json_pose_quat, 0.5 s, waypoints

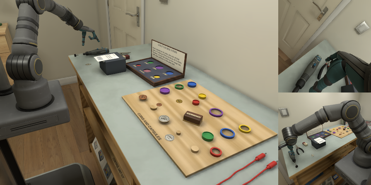R 413 411 87, 10 -1 -99, 99 0 10, 60, tips 13 -11 103, 13 88 104, 5 37 62. Base. Camera 135 -854 456, 37 78 -50, 90 -43 0
{"arm": {"position": [0.413, 0.411, 0.087], "rotation": [0.039, 0.705, 0.707, 0.035], "gripper": 0.060, "thumb": [0.013, -0.011, 0.103], "index": [0.013, 0.088, 0.104], "middle": [0.005, 0.037, 0.062]}, "base": [0.000, 0.000, 0.000]}

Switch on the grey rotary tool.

{"arm": {"position": [0.415, 0.423, 0.069], "rotation": [0.038, 0.705, 0.708, 0.038], "thumb": [0.013, -0.010, 0.103], "index": [0.013, 0.089, 0.104]}}
